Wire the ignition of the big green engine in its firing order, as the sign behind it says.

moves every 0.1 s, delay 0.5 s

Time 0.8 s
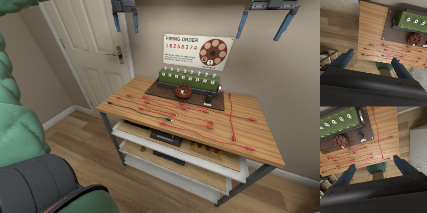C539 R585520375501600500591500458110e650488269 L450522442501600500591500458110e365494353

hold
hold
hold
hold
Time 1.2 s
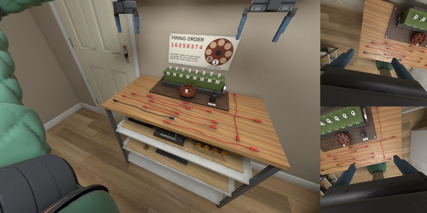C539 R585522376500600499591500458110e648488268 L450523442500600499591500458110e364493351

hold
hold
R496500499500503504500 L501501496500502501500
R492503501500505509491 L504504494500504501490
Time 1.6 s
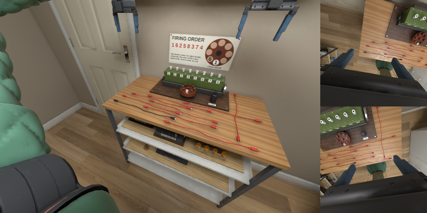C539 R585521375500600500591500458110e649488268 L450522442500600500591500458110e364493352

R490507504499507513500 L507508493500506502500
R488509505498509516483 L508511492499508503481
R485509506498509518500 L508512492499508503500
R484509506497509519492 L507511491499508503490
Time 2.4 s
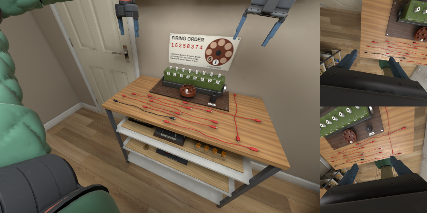C539 R579525378477597499582519446093e652495270 L453528439496600499586503448091e364495353

R483504512498511518500 L508511491499508504500
R484504513498512517491 L508511491499508504491
R484504514498512516500 L508511491500508503500
R483503516497513516492e501518510 L507511491500508503490
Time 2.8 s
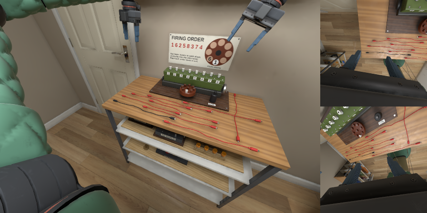C539 R571528382454589501568535435076e656503271 L455533436492600498578506438072e365495354

R484503517498514515500e500516510 L506510492499509504500
R485503518498514514491 L507510492499508504491
R487504519497514514500 L508511492499508504500
R487503520497515514492 L509511492499508504490
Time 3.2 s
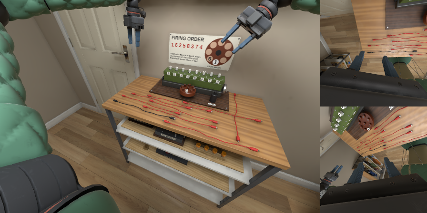C539 R564531388435576507546547424059e658512273 L458538433486599499571509430053e366495355

R487504521497515514500 L509511492499508504500
R488504521497515514500 L509510491499509504500e514497508
R490504520497515513500 L508509492499508504500
R491503520497516513500 L508509492499508504500
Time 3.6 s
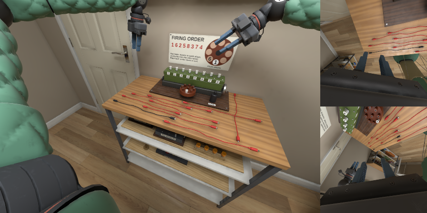C539 R558532396424562518520550416042e659517275 L461544431481598500561512422034e368496356

R492504520497516513500 L509511492499508504500
R493505520497516514500e497510509 L510511492499509504500
R496504519498515514500 L510511493499509505500
R497504518498515513500 L510510492500509505500
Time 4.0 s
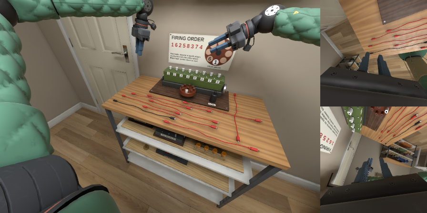C539 R553535405418548533493547412034e659522277 L464549428475597501551513415024e371495358

R499505516497515513500 L511510492500508505500
R501504514497516514500 L511510492499508505500
R504504512498515514500 L511510492499508505500e521497510
R506504511498515513500 L511510492499508505500e521497510
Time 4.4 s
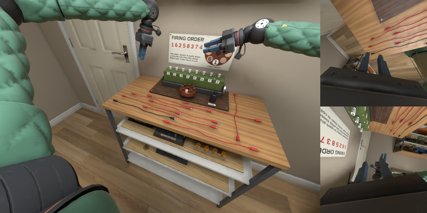C539 R550537414420534549465539415034e659525278 L468554425470595503539515409024e374494360

R508505510498515514500 L512510493499509505500e521498510
R510504507498515514500 L513510493499509505500
R514506505497515513500 L513510492499509505500
R517503503497515513500 L513510492499508505500
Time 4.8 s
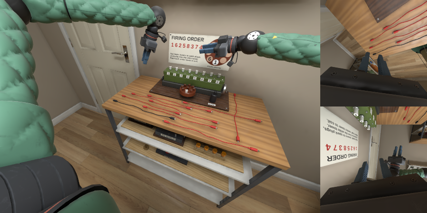C539 R550540421426521564441527424034e659525278 L472559423463593506527517405024e379493362

R520504501498516513500 L513510491499508505500
R523506499498516512500 L513509492499508505500
R526505498497516512500 L514509492500508505500
R528506496496517511500 L515508491500508505500e526497510
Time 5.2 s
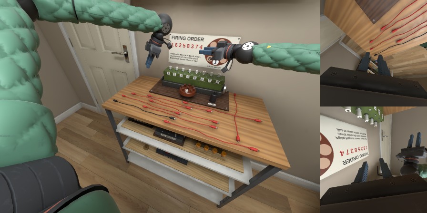C539 R554542425438511578423511437034e659522277 L477563420458590509514517402024e385492364

R530506494496517510500 L514508491500508505500e525497509
R530506492496517510500 L514508491500507505500e525499509
R532508491495518510500 L514509491500507504500e525502510
R532509490495518509500 L515508491499507504500e525501509
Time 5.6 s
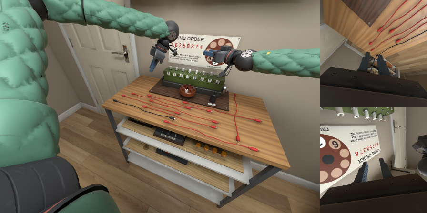C539 R563545425456504590410494456034e659517274 L482568417452587514501516401024e392491367

R533509489494518508500 L514506492500507504500
R533512487494518507500 L514507491500507504500
R533510486494518507500 L515506491500506504500
R531512484493518507500 L514507491500506503500
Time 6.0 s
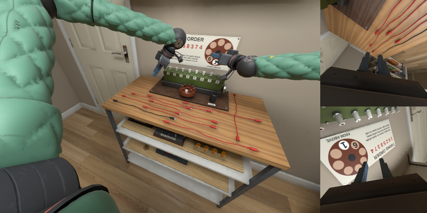C539 R576549423478505597404479480034e659511270 L487572414448583519490516402024e399490369

R530512483492518507500 L515507491500506503500
R526512483492517505500 L513506491500505503500
R516508488495511503500 L509503494500503502500
R506501495
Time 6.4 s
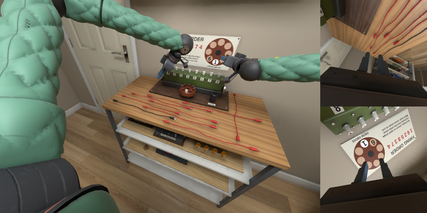C539 R589553418502512599406468506034e659507267 L493575411446581523479514403024e406489371

hold
hold
hold
hold
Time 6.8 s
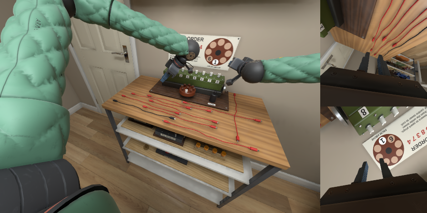C539 R599558412522522595412462529034e659503264 L498578408444578527472513405024e412489373

L499498498
R499497498 L499497497
hold
hold
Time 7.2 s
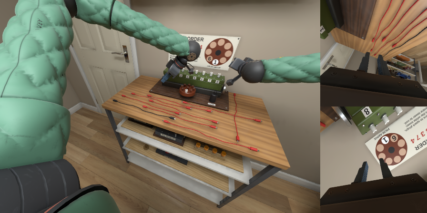C539 R600558412523522595412462530034e659503264 L499578408444578527472513405024e413489373

hold
R510505491497507503500 L505502496500503501500e514501504
R520511483493514505500 L511505493500505502500e521500505
R525515477492518506500 L516506490500505503500
R524516476491518505500 L516507490500505502500
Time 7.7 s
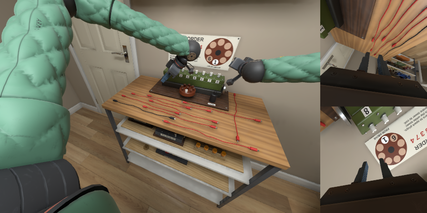C539 R599558412523522595412462530034e659503264 L498578408444578527472513405024e412489372

R523517476491518505500 L515508491500505502500
R520515477491518506500e495497506 L514507491500504502500
R518516476491518506500e494498508 L515507491500504502500
R516516476491518505500 L515507492499504501500
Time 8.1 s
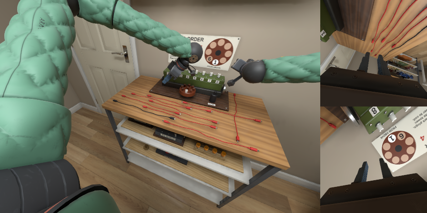C539 R606562406535530589420460545034e659501263 L502580406444577530467513406024e417488373

R515517475491518505500 L515508493499503501500
R514518475491518506500 L515509493499503501500
R513518475491518506500 L515510493499503501500e525507506
R512518475492518505500 L514509494499502501500
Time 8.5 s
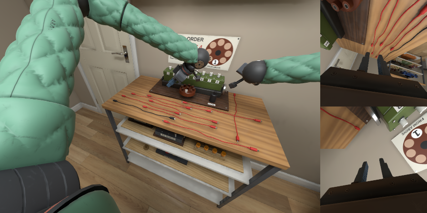C539 R614570397553544573438461568034e658499263 L508584402443575534461511409024e425488374

R510518475492518505500 L514510495499502501500
R508519476492518506500e497509513 L514511496498501500500
R507520477492518506500e496509514 L514511497498501500500
R507520477492519505500 L514511497498500500500
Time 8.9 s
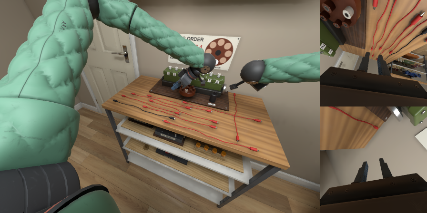C539 R620578387564557552460467586034e657500265 L515588400444575535457509410024e432490376

R506521477492519505500 L514512498498500500500
R505520477492518505500 L513512499498500500500
R503519478493517504500 L512512500498499501500
R502519478493517504500 L511512500498499501500
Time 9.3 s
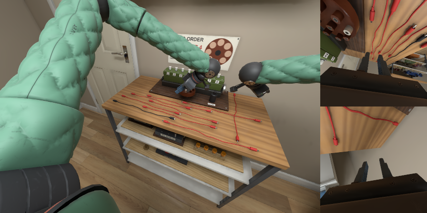C539 R624586377569567528486474596034e657502267 L521593398444575534455507411024e439492378

R501516481494515503500 L510510502498499500500e519512504
R500514484494513503500 L508509501499499500500e517512504
R498511486495511502500 L506507502499499500500e515512504
R498510487495509502500 L505507501499499500500
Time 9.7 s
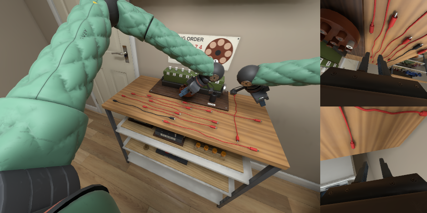C539 R627595368568573502512485598034e657507271 L527598398443576532455503411024e446497379

R497508489495508502500 L504506501
R497506490496507502500 L504505501500499501500
R498503494498505501500 L502503501
R499501497
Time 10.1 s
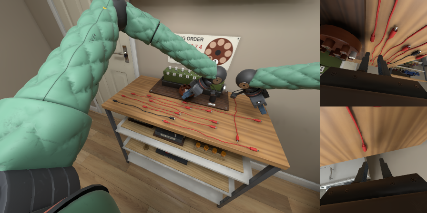C539 R627602361564575484532494595034e657511273 L530603398442576529457501410024e451499380

R499499499
hold
hold
hold
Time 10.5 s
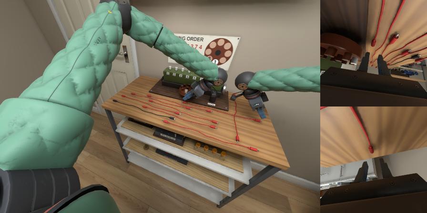C539 R626605357560576474541500591034e658514274 L533605399440575528458500409024e454502381

hold
hold
hold
L498499500
hold
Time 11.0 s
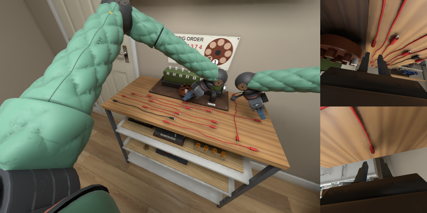C539 R626605357560576473541500591034e658514274 L532605399440575528458500409024e454502381

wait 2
R498507500499500500490e495506511 L499507501499500500496
R498515501e495510513 L500515502
R498520501e496514514 L500520502
R499518501e497514512 L500519502500499499500
R499512500 L499512500
R498505499 L498505499
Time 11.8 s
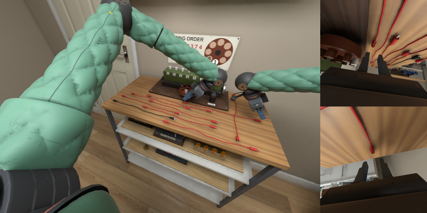C539 R626605357560576473541500591034e657514275 L532605399440575528458500409024e454502381

R498500499 L498500499
hold
R499499500500500499476 L499499500500500500480
hold
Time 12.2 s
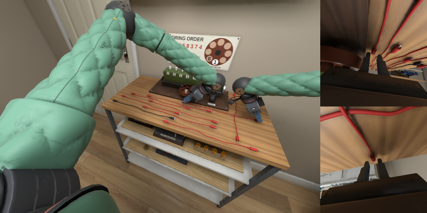C539 R626613358559576473541501591024e657517277 L533613400440576527459499409020e456507382

hold
R499498499
R499496499501500501500 L499498498
R499488502502502504500 L499492495499499496500
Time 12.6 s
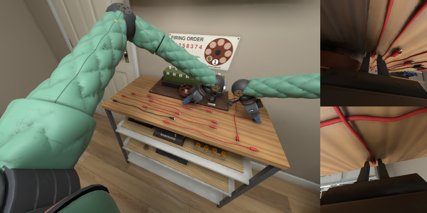C539 R626614358560576473541501591024e657518278 L533614400441576527459500409020e456507383

R499479505503504507500 L498484491497497492500
R498476510505506511500 L496481490495495488500
R496476514508507514500 L495482489494493484500e466502503
R495479518509508516500 L494484493494492482500
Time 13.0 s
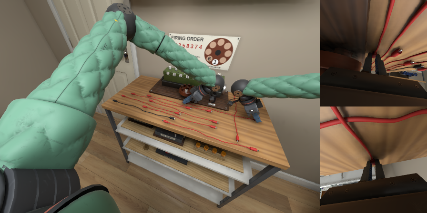C539 R626615358560575473541500591011e657518277 L533614400440576527459500409011e456507383

R493480520509508516500e506509495 L494483497494492482500
R490481522510508516500e504508498 L493483502494492482500
R487480524510508516500e502508501 L493481506495492482500
R484480525511508515500e501509503 L494480510495492482500
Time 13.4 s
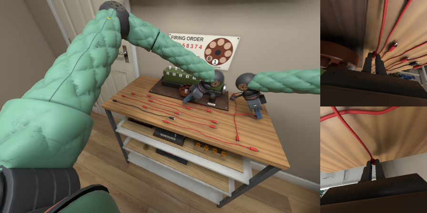C539 R626607361549583474547500588011e660517272 L532609397449584520463500407011e444505383

R482479528512509515500 L495479514496491481500
R479478530512508515500 L496479518497491481500
R478477531512508515500 L497479521497491482500
R477478531512508514500e497509510 L500481522498492482500
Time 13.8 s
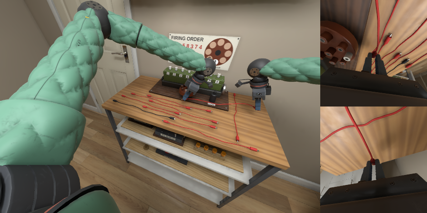C539 R623600370526595482556500583011e663519268 L530603397470595508474500404011e425507383

R476477532513509513500e496508511 L503483522499492482500
R475477533514509513500e496510512 L506485522500492482500
R476477533514508513500e496509511 L509487521500492482500
R478478531514508513500 L511489519500492481500
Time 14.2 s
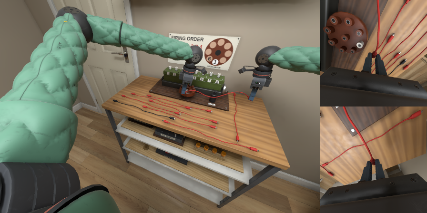C539 R616591382504600496565501576011e664522268 L529594403495600501486500401011e407512382

R479478530515508512500 L512492517501492481500e488518501
R480478530516509511500 L513493516502492481500
R482480528515508511500 L514494513502492482500
R485482526515508511500 L513496512502492482500
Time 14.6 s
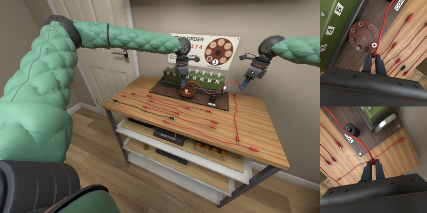C539 R607583395487598514574500567011e663524270 L531588412520598500497500400011e397518381

R487484524515507510500 L512497511503493483500
R489486521513506508500 L510499509503493485500
R491490518512506506500e497508508 L509499507503494487500e498513502
R492492515510505505500e497506507 L508500506502495489500e500510502
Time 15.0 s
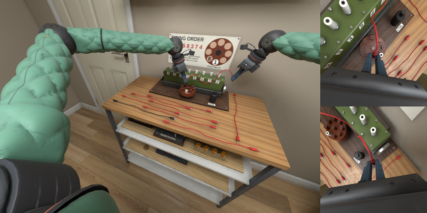C539 R598574408474590536582500558011e663526272 L536586420545589504509500400011e390524380

R493495512509504505500 L507501506502496490500
R494501511507504504500 L506506505502496492500
R495505511507503503500 L506509505502496493500
R497505507 L504508503
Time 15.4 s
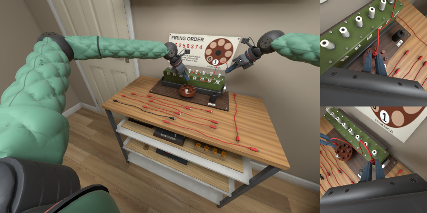C539 R593569419468577555587501550011e664529273 L541585425563577513519500402011e385530379

R499503502502501501500 L502504500501499498500
hold
hold
hold
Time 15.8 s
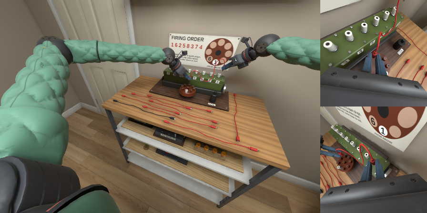C539 R591568425468568566590500544011e663531274 L543587427571568518525500403011e384533379

hold
hold
hold
R501499498 L502498498
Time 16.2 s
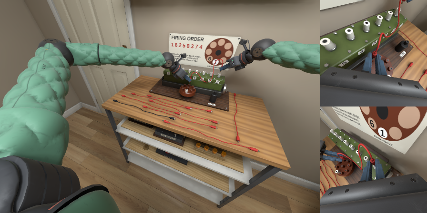C539 R590570426467566568590500543011e663532274 L544589428573565520527500404011e384534379

hold
hold
hold
R500500498 L500500498
R500502498 L499501498
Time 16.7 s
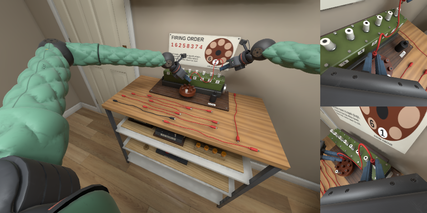C539 R590570426467566568590500543011e663532274 L544589428573565520527500404011e384534379

R501504498 L499504498
R501505499 L500506499
R500507499 L501508499
R500508499 L500508498
R500511498 L500511498e507506504
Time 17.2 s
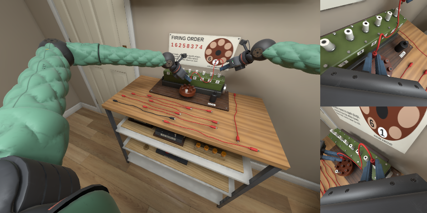C539 R590570426467566568590500543011e663533274 L544589428573565520527500404011e384534379

R500514498e498509506 L501513498e509508505
R500518498e497510507 L501518498500500500500e510509506
R500522499e497512508 L501523499
R500521499e497513508 L501525499
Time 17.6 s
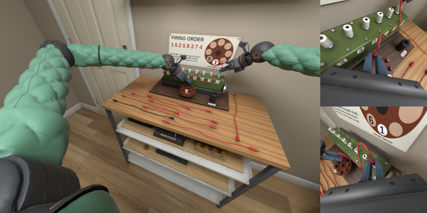C539 R590573426468566568590500543011e664534274 L544593428573565520527500404011e384535380

R500523499e497513508 L501527499
R500524499e497510507
R500523499e497507506 L501522499
R500518499e496504507 L501517499
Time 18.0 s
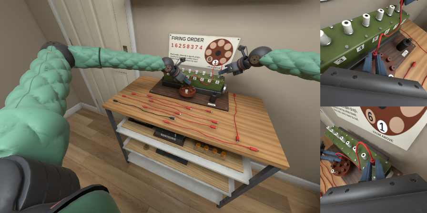C539 R591576427468564570590499543011e665536275 L545594429576562522527501404011e384537381

R500512499e496500506 L501511499
R500505499 L501504499
R500499498 L501498498
R500497498 L501496498
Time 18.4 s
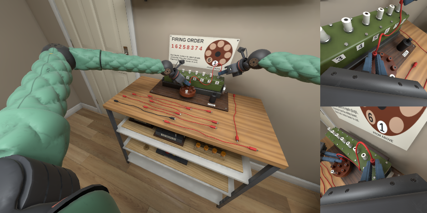C539 R591576428467562572590499543011e665538277 L545596430577560522527501404011e385539383

hold
hold
R500499498501500500510 L501498498501500500510
R500500498 L501499498
